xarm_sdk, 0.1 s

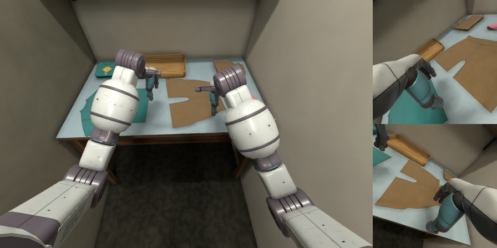R 695 -78 975, 0 -1 -100, 100 -1 0, 72, tips 22 11 153, 30 104 154, 6 105 154. L 777 227 973, -1 0 -100, -100 1 1, 72, tips 22 -12 153, 30 -103 154, 6 -105 154. Base. Camera 124 6 1528, 63 5 -78, 8 -100 0
right.set_servo_cartesian([694.9, -78.0, 975.4, 179.8, 0.3, 89.4])
right.set_gripper_position(517)
right.move_thumb(21.8, 11.5, 153.1)
right.move_index(29.6, 103.8, 154.4)
right.move_middle(6.0, 104.8, 154.5)
left.set_servo_cartesian([777.0, 227.0, 972.5, 179.6, 0.0, -90.5])
left.set_gripper_position(514)
left.move_thumb(21.6, -11.8, 153.2)
left.move_index(29.6, -103.2, 154.5)
left.move_middle(6.1, -105.1, 154.4)
base.move(0.0, 0.0, 0.0)

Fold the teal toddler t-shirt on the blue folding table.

right.set_servo_cartesian([692.0, -53.1, 973.4, 179.9, 0.0, 89.5])
right.set_gripper_position(463)
right.move_thumb(21.8, 15.1, 153.1)
right.move_index(29.6, 99.8, 154.4)
right.move_middle(6.0, 99.8, 154.5)
left.set_servo_cartesian([783.8, 217.5, 969.5, 179.8, 0.0, -90.5])
left.set_gripper_position(462)
left.move_thumb(21.6, -15.8, 153.2)
left.move_index(29.6, -99.2, 154.5)
left.move_middle(6.1, -100.1, 154.4)
